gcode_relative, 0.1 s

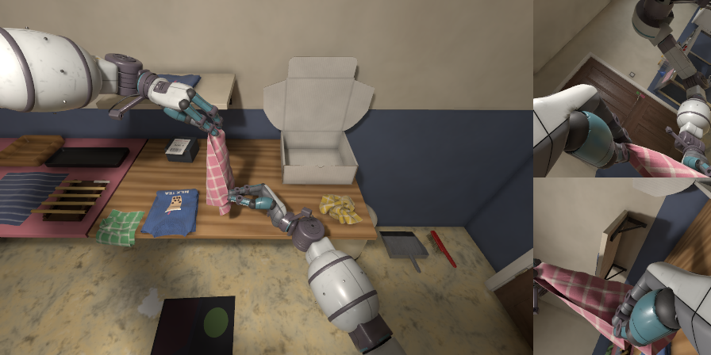R 663 100 960, -11 97 22, 99 12 0, 0, tips 21 51 154, 30 63 155, 6 60 154. L 705 139 1173, 4 -67 -74, 53 64 -55, 0, tips 19 -49 154, 30 -63 155, 6 -61 155. Base. Head 0 43. Camera 165 0 1504, 73 0 -68, 0 -100 0

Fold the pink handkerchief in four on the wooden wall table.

T1 G91 G1 X0.0 Y0.0 Z0.0 A0.0 B0.0 C0.0 S0.6
